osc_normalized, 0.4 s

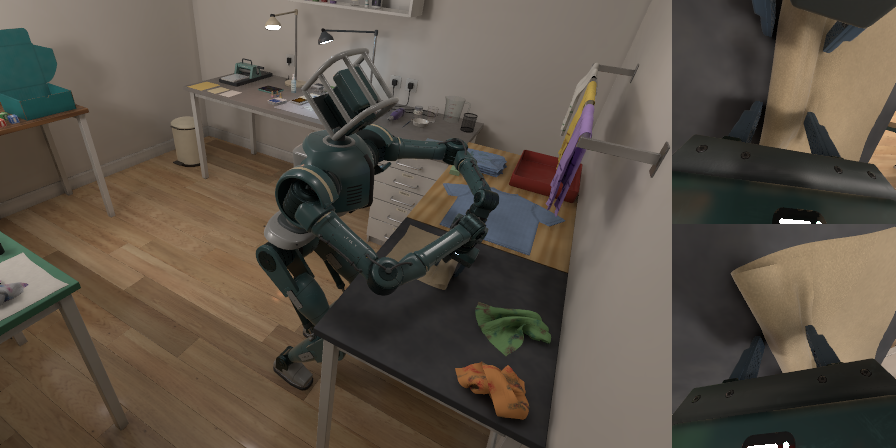R 446 30 783, -18 21 -96, -98 1 19, 59. L 444 128 785, -19 -20 -96, -98 1 19, 60. Base. Camera 576 -1010 1592, -39 73 -57, 86 50 6

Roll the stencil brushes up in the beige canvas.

[-0.007, 0.005, -0.030, 0.004, -0.144, 0.000, 0.13, -0.003, 0.007, -0.030, -0.010, -0.143, 0.001, 0.13, 0.000, 0.000, 0.000]
